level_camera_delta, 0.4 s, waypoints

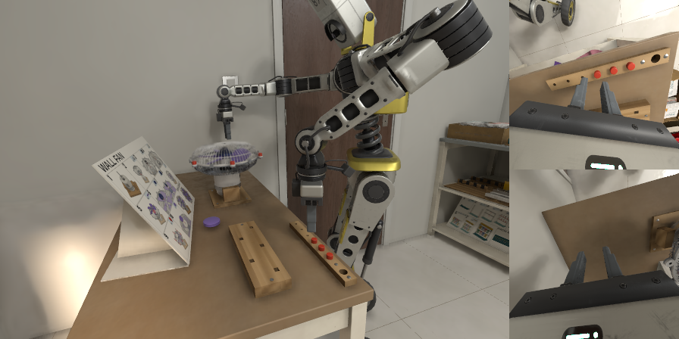R -141 174 1211, 1 100 0, 29 0 -96, 32. L 121 308 555, 0 100 0, -20 0 -98, 25. Base. Camera 371, -2 28 96, 100 6 0

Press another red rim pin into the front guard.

R500500500 L508510494500500500500 B500500500
